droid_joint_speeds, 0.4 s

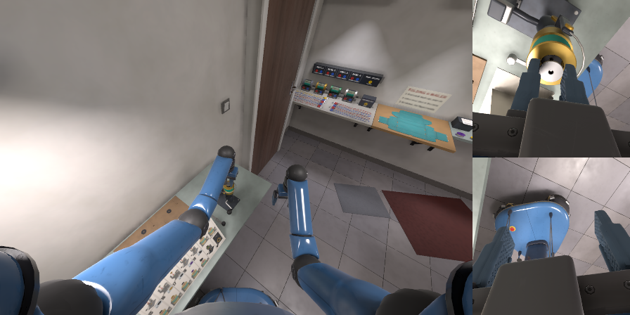R joints 1 14 101 0 -115 -1, 508 -224 233, 0 0 -100, 0 -100 0, 94. L joints -16 36 64 0 -100 0, 622 55 223, 0 0 -100, -28 -96 0, 26. Torso joints 835. Base. Camera 111 2 962, 69 2 -72, 2 -100 0

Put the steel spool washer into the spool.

[0.00, 0.00, 0.00, 0.00, 0.00, 0.00, 0.00, 0.00, 0.00, -0.07, 0.00, 0.06, 0.00, 0.78, 0.000, 0.000, 0.000, 0.000]
